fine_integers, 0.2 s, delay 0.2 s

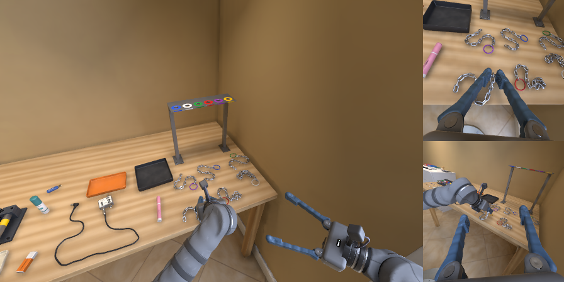R 430 -121 219, 45 88 -12, 86 -39 33, 124. L 555 137 60, 68 35 -65, 46 -89 0, 11. Camera 106 17 702, 79 16 -59, 20 -98 0
43043,-12074,21868,-15416,-13433,-16741,12400,55482,13673,6023,-26100,-6311,-12085,1067

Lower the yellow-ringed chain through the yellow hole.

43037,-12067,21864,-15422,-13435,-16740,12400,53584,18122,19302,-25884,-6114,-12661,7
